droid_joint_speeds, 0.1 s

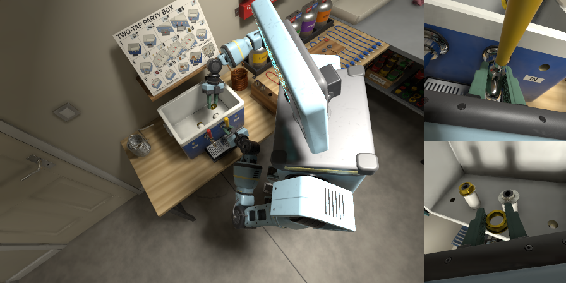R joints 104 64 -100 102 120 -58 -115, 462 -245 219, 4 60 -80, -60 -63 -50, 30. L joints 44 11 -78 117 -15 -61 -129, 363 -145 163, 68 -64 -36, -68 -73 0, 23. Torso joints 495. Base. Camera 175 386 1079, 24 -42 -87, -96 -22 -16

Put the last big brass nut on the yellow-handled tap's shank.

[-0.24, -0.06, -0.02, -0.12, -0.12, 0.19, -0.11, 1.00, 0.00, 0.00, 0.00, 0.01, -0.01, 0.00, 0.00, 1.00, 0.000, 0.000, 0.000, 0.00]
